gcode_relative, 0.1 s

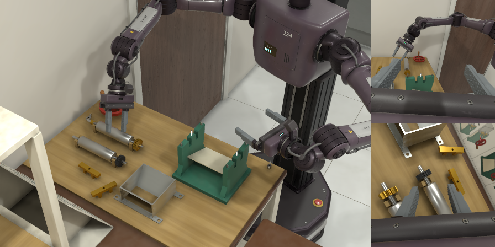R 688 -232 147, 44 42 -79, 90 -18 40, 49. L 502 224 376, -6 -100 -7, -100 5 6, 110. Base. Camera 1428 953 1432, -49 -55 -67, -75 67 0

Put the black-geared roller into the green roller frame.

T1 G91 G1 X2.0 Y-5.9 Z-5.2 A-3.7 B-0.6 C1.7 S49.2
T2 G91 G1 X0.0 Y0.3 Z0.0
